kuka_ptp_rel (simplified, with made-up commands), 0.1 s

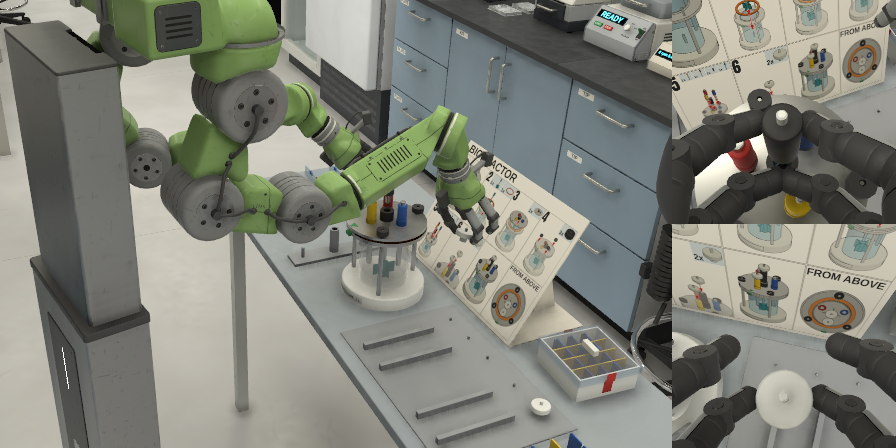R joints 4 -23 83 52 36 -105 116, 579 -217 233, 42 3 -91, 6 -100 0, 50, tips 19 -33 147, 18 33 147, -18 23 148, -18 -24 148. L joints -22 -40 70 85 30 -80 103, 516 -12 265, 64 -39 -67, -53 -85 -1, 16, tips 19 15 146, 18 -17 147, -18 -5 142, -18 4 142. Torso joints 791. Base. Camera -481 -1223 1033, 51 71 -49, 82 -57 3

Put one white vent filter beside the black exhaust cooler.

R: PTP_REL {A1 0.00, A2 -0.12, A3 0.07, A4 0.09, A5 0.01, A6 -0.03, A7 0.01}
R: GRIP(49.8)
L: PTP_REL {A1 0.06, A2 -0.14, A3 -0.08, A4 0.11, A5 0.09, A6 0.11, A7 -0.32}
L: GRIP(1.4)
